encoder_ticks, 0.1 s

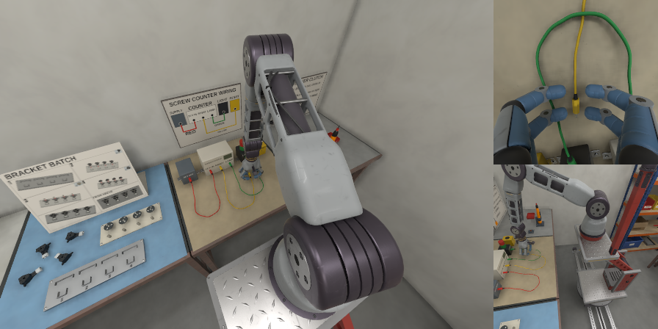R joints 14 64 105 1 11 -92, 684 -122 21, 0 0 -100, 22 98 0, 25, tips 19 -20 131, 18 21 131, -18 20 131, -18 -21 131. Torso joints 555. Base. Head -27 49. Camera 188 155 772, 59 -30 -75, -45 -89 0
2206,2776,3240,2056,2178,999,25,19,-20,131,18,21,131,-18,20,131,-18,-21,131,555,0,0,2048,1742,2604

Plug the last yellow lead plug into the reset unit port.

2207,2803,3224,2057,2165,993,25,19,-21,130,18,21,131,-18,20,131,-18,-20,131,555,0,0,2048,1743,2604
